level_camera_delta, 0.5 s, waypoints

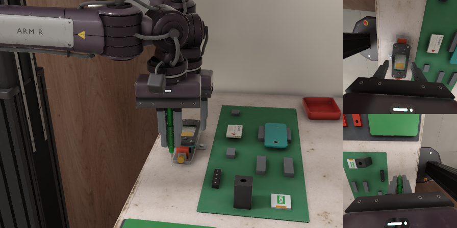R -15 389 719, 0 100 0, -100 0 10, 13. L 19 439 886, 0 100 0, 98 0 -20, 62. Base. Camera 496, -2 42 91, 100 4 0

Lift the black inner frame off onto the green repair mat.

R500500500500500500487 L501512501500500500479 B500500500
